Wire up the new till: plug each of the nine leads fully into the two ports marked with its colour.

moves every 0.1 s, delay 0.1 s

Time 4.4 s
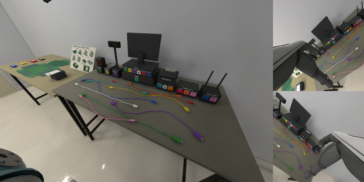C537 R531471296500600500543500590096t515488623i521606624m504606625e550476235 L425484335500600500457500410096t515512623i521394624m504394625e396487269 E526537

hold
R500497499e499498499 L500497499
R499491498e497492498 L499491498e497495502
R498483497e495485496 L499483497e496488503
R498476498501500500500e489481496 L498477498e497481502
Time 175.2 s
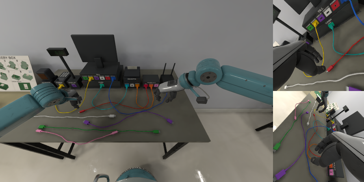C545 R535591324503600509406500534024t516527624i521566626m504566625e619549277 L414612329496600498536500407021t515471624i521435626m504435625e376571252 E500546

L500533500500495500500
L500526499
L500517500
L500508500
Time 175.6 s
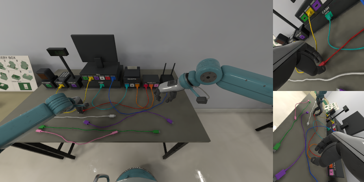C545 R535591324503600509406500534024t516527624i521566626m504566625e619549277 L414624329496600498542500409021t515471624i521435626m504435625e379577251 E500546

L500503500
hold
Li500499500
Lt500498500i500503500m500503500
L500501499t500496500i500505500m500505500
Lm500505500
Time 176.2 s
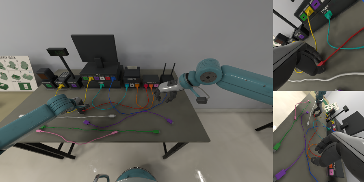C545 R535591324503600509406500534024t516527624i521566626m504566625e619549277 L414625330496600499542500409019t515470624i521436626m504436625e380578250 E500546

L500501499t500496500i500506500m500505500
Lt500496500i500506500m500505500
Li500506500m500505500
Lt500501500i500505499
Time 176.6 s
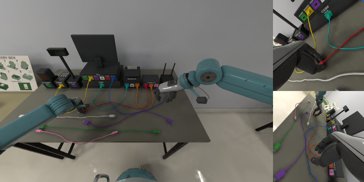C545 R535591324503600509406500534024t516527624i521566626m504566625e619549277 L414625330496600499542500409009t515466624i521442626m504442626e380578250 E500546

L500501499t500493498i500507497m500503498
L500500499t501485495i499511495m500505497
L500495500t502479493i499513495m500506497
L500489500
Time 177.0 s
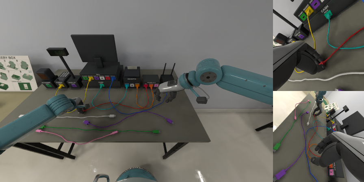C545 R535591324503600509406500534024t516527624i521566626m504566625e619549277 L414625329496600498542500409007t515467624i521445625m504444625e379578250 E500546

L502481500500503500500
L505475500500507500500
L508477501500512500500
L510484500500516500500
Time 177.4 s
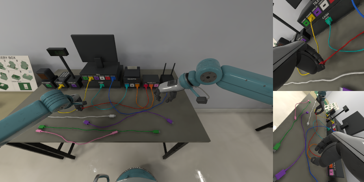C545 R535591324503600509406500534024t516527624i521566626m504566625e619549277 L416617329496600498535500406006t515466624i521445626m504444625e378575251 E500546

L511489500500518500500
L512491500500519500500
L512492501500519500500
L512493501500519500500
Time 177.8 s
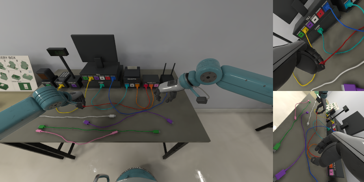C545 R535591324503600509406500534024t516527624i521566626m504566625e619549277 L420612329495600500509500400006t515466624i521445626m504444625e376571251 E500546

L512494501500519499500
L512495500500519499500e496490500
L511495500500519500500
L511495500500519500500
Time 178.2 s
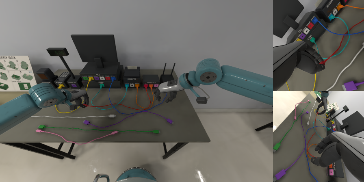C545 R535591324503600509406500534024t516527624i521566626m504566625e619549277 L425610330496600501481500402006t515466624i521445626m504444625e374568251 E500546

L512495500500518499500
L512495501500518500500
L512495501500519500500
L512495501500519500500
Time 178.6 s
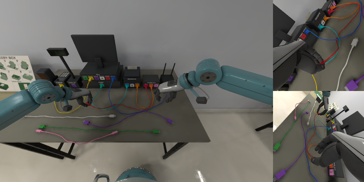C545 R535591324503600509406500534024t516527624i521566626m504566625e619549277 L431608330496600502455500411006t515466624i521445626m504444625e374566252 E500546

L512495500500519499500
L512495500500518499500
L509496500500515500500
L507497500500511500500
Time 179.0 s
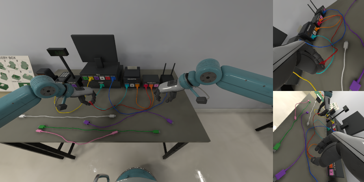C545 R535591324503600509406500534024t516527624i521566626m504566625e619549277 L436606330497600503433501426006t515466624i521445626m504444625e376566255 E500546

L504498500500506500500
hold
hold
hold
B504502500
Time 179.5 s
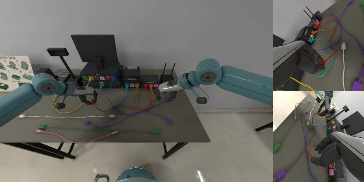C545 R535591324503600509406500534024t516527624i521566626m504566625e619549277 L437605330498600503427500432006t515466624i521445626m504444625e376567257 E500546

B516506500
B530512500
L499503504499500500500 B541516500
B544517500
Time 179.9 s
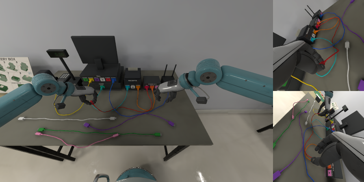C545 R535591324503599510406499534024t516527624i521566626m504566625e618549278 L437605331497600504427501431006t515466624i521445626m504444625e376567258 E500546

L500500500 B538514500
B524509500
hold
hold
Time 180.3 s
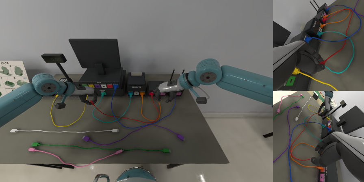C545 R536591323503600509406500534024t516527624i521566626m504566625e619549276 L437605330498600502427500431006t515466624i521445626m504444625e377567256 E500546

hold
hold
hold
hold
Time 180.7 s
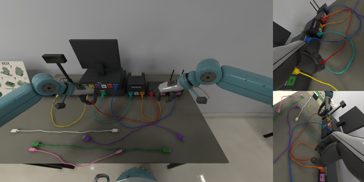C545 R535591324503600509406500534024t516527624i521566626m504566625e619549277 L437605330497600503427500431006t515466624i521445626m504444625e376567257 E500546

hold
L504497502500504500500
L508494505500509500500
L513490508500513500500
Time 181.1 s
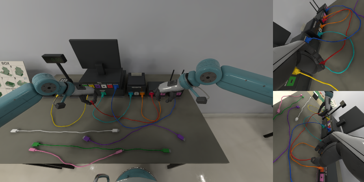C545 R535591324503600509406500534024t516527624i521566626m504566625e619549277 L437605331497600503426500433006t515466624i521445626m504444625e377567258 E500546

L516488509500516500500
L517487510500517500500
L516488510500517500500
L516488510500517500500
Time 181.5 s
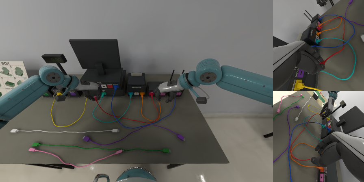C545 R535591324503600509406500534024t516527624i521566626m504566625e619549277 L444600334498600503413500451006t515466624i521445626m504444625e382568267 E500546

L516489510500517500500
L516491511500517500500
L515495512500517500500
L515502516500516500500
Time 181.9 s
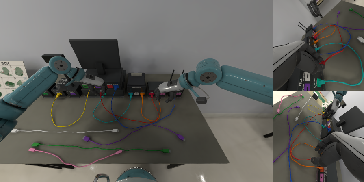C545 R535591324503600509406500534024t516527624i521566626m504566625e619549277 L450595339499600504403500474006t515466624i521445626m504444625e390568277 E500546

L513509519500516500500
L510513522501512500500
L506514523501508500500
L502511520
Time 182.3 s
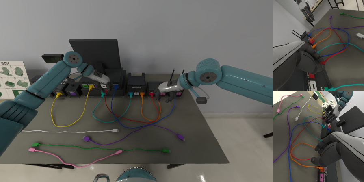C545 R535591324503600509406500534024t516527624i521566626m504566625e619549277 L456598346500600504400500496006t515466624i521445626m504444625e401568286 E500546

L501507515
L500503508
hold
hold
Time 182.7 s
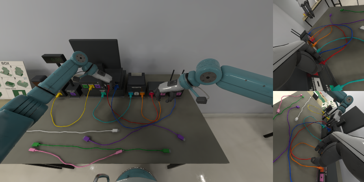C545 R535591324503600509406500534024t516527624i521566626m504566625e619549277 L457602353500600504400500500006t515466624i521445626m504444625e407567290 E500546

hold
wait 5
L501499502
L501499504
L501500504
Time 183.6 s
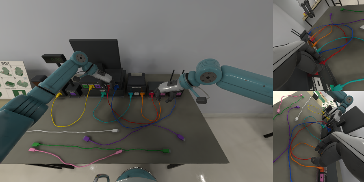C545 R535591324503600509406500534024t516527624i521566626m504566625e619549277 L457601354500600504400500499006t515466624i521445626m504444625e407567291 E500546

L500500504
L500499504
L500499504
L500500503
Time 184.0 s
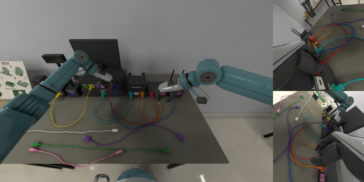C545 R535591324503600509406500534024t516527624i521566626m504566625e619549277 L457601355500600504400500499006t515466624i521445626m504444625e408566292 E500546

hold
hold
L499500504501504499500t502478492i499515494m501507497
L498500507502507499500t502473489i499518492m501509496
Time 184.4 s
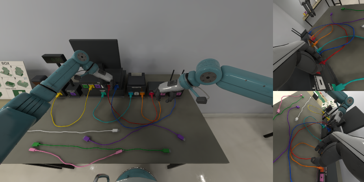C545 R535591324503600509406500534024t516527624i521566626m504566625e619549277 L457602355500600504400500500006t516466624i521445626m504444625e409566292 E500546

L498500509504507499500
L498500509506505499500
L499501509506502499500t500472488
L499501509506500499500
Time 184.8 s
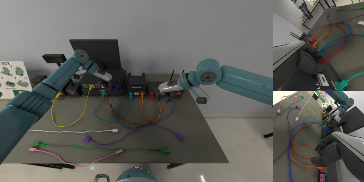C545 R535591324503600509406500534024t516527624i521566626m504566625e619549278 L456601358502600509400501509006t518466625i529447625m505444626e410565294 E500546

L499501510505500500500t500472488i491514493
L498501510504500500500
L498501511
L498501512i493519492
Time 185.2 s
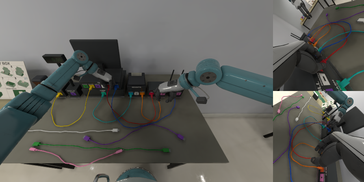C545 R535591324503600509406500534024t516527624i521566626m504566625e619549278 L456602359503599514401501510005t520463624i526443626m505443626e409566293 E500546

hold
hold
hold
Lt499475488i502522490m500511494
